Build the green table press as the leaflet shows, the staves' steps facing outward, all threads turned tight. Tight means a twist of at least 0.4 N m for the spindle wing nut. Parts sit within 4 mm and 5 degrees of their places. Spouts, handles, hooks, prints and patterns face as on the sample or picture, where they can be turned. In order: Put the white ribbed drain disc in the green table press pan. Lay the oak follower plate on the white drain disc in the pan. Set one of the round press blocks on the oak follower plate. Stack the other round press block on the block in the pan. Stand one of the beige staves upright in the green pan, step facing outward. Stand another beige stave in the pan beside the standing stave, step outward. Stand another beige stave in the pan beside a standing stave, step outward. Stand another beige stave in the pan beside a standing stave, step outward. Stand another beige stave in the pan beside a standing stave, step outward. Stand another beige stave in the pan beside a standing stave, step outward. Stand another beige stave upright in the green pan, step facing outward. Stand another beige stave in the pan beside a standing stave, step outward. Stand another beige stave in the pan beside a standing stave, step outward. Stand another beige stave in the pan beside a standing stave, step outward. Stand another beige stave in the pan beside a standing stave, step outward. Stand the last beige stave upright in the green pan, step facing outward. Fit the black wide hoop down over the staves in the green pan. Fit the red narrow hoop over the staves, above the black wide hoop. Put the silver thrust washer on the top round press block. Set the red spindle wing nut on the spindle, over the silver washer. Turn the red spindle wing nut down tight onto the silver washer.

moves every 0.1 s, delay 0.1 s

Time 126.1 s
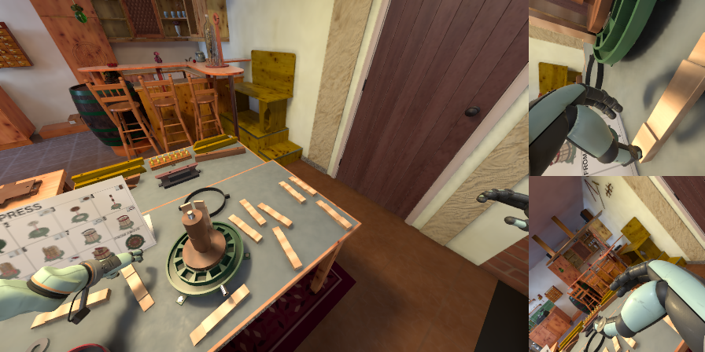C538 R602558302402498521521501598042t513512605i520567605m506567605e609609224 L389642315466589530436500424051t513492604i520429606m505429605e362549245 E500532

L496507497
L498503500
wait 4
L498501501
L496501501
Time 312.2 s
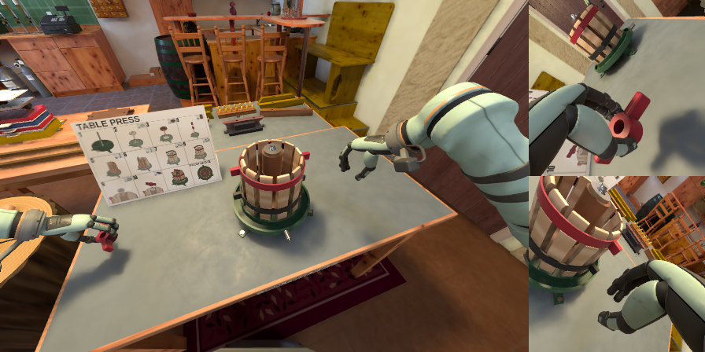C545 R551572326500600500449500586023t512521604i520557605m506557605e613568273 L395608306518597514414523455028t513482604i520442606m505442605e365530235 E500532

L537480523505485490500
L537478524505485491500
L537476524504484491500
L537475524502483492500
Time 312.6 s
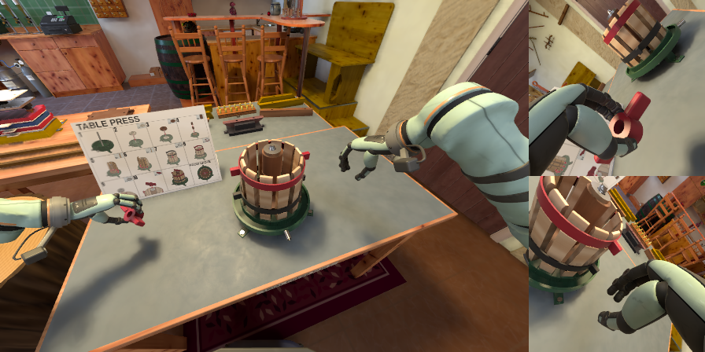C545 R551572326500600500449500586023t512521604i520557605m506557605e613568273 L412598316527593526431538438027t513482604i520442605m505442605e365529234 E500532

L535476524501484493500
L526482520501488495500
L517487515501491497500e505494511
L513487512501493498500
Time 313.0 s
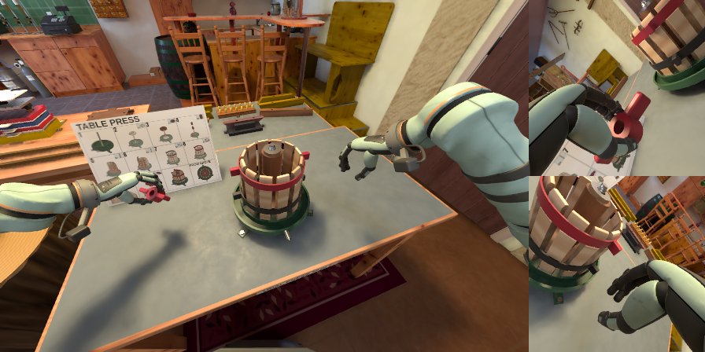C545 R551572326500600500449500586023t512521604i520557605m506557605e612568273 L426589325529590533449544426027t513482604i520442605m505442605e365530239 E500532

L514487511501493498500
L515489512500493498500
L522484518499490498500
L531476524498486497500
